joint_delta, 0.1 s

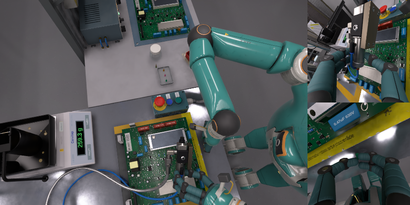R joints 94 60 -64 131 -91 93 25, 364 -119 -1, 0 0 -100, -40 -92 0, 0, tips 0 -9 129, 12 6 130, -12 6 130. L joints 76 52 -40 133 42 -65 88, 506 -11 140, 63 -64 -45, -72 -24 -65, 22, tips 0 20 145, 12 -19 146, -12 -19 146. Torso joints 413. Camera 571 -29 737, -4 -35 -93, -98 19 -3

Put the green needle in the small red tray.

R500500500500499500501500t500502498i500498500m500499499 L500499501502498496506485t500473488i500521492m500524489
